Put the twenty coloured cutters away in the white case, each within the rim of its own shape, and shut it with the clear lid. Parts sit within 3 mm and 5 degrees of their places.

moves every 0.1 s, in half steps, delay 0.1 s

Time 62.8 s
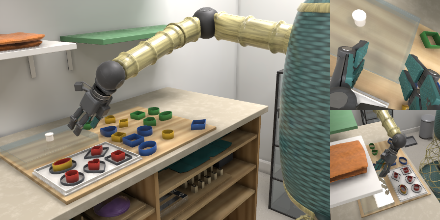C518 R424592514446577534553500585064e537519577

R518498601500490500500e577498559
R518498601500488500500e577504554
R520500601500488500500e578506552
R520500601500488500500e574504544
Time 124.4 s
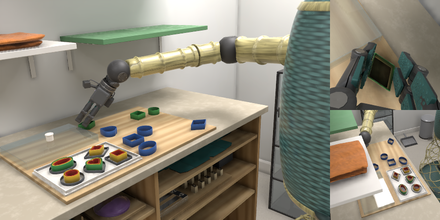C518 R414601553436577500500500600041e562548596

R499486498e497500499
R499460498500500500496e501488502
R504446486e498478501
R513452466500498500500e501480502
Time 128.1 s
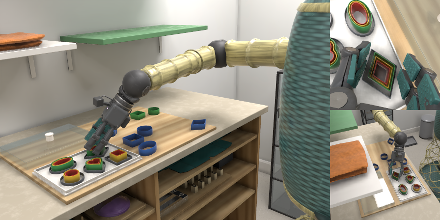C518 R436600490437577487480500598058e549551588

R500464500e497482499
R504456512499504498500e506476506
R511466533499510494500e516476514
R517480561497516490500e533482523
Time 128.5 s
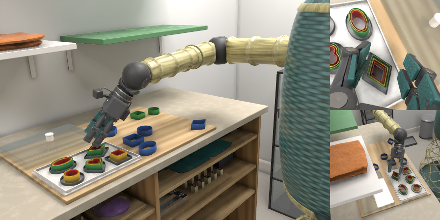C518 R436593491437577489482500598058e550548589

R524492587496520488500e548486531
R528498599495524487500e554486532
R528500603497528486500e556492533
R527500601497528486500e551494527
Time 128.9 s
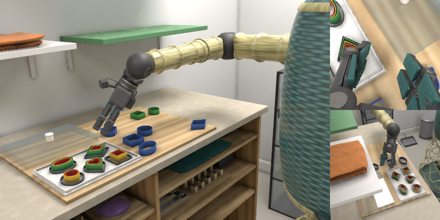C518 R442592513444583497501505600058e562544597

R528502603498528488500e553490526
R528502603499528489500e550488525
R527502601499528489500e548488522
R527500601499530489500e547490520
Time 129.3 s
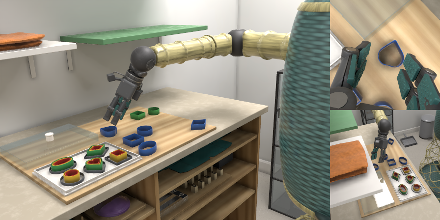C518 R448592533450587505520506598058e571542601

R527496601502530490500e543486518
R530504602502530490500e542492516
R527502601502528492500e539494513
R527502601502530492500e539492513
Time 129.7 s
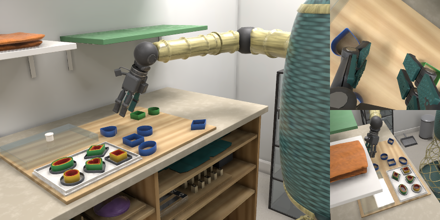C518 R454592555459590514541504591058e581540605

R529502600503530494500e538496511
R525506589503526496500e532498510
R520518567503520496500e521506505
R512522539503512496500
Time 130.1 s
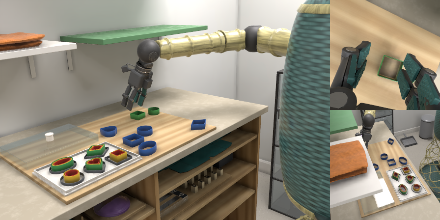C518 R460594575466591523559501581058e589539608

R504510516
R501504502
hold
hold
R499512498
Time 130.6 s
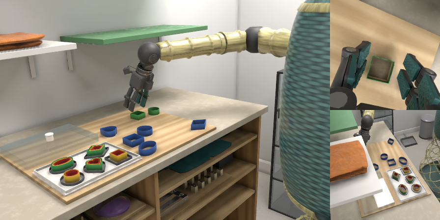C518 R461596579468591525561500579058e591540608

R499524498
R499528498
R499522498
R502512499
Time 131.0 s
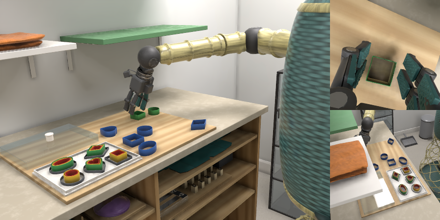C518 R461600579468591525561500579058e590542608

hold
hold
hold
R499500498500500500485
hold
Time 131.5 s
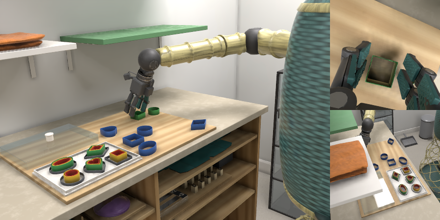C518 R461602579468591525561500579058e591542608

hold
hold
R500484500e503500501
R500460500500500500496e500490500
